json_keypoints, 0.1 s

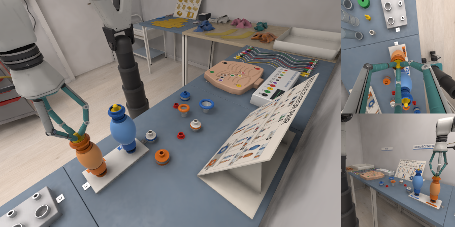R 442 -464 220, 0 0 -100, -75 67 0, 10, tips 0 -11 199, 10 6 199, -9 6 199. Base. Camera 844 -484 540, -54 52 -67, 73 68 -6
{"arm": {"points": [442.3, -463.8, 339.8, 453.4, -473.8, 219.9, 431.2, -454.0, 219.8], "thumb": [0.0, -11.3, 199.1], "index": [9.6, 6.1, 199.0], "middle": [-9.4, 6.1, 199.0]}, "base": [0.0, 0.0, 0.000]}

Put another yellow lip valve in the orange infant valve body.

{"arm": {"points": [442.1, -464.5, 332.4, 449.6, -471.2, 212.4, 434.7, -457.9, 212.4], "thumb": [0.0, -0.4, 195.6], "index": [-4.4, -2.6, 193.4], "middle": [4.4, -1.1, 193.1]}, "base": [-0.1, 0.1, 0.000]}
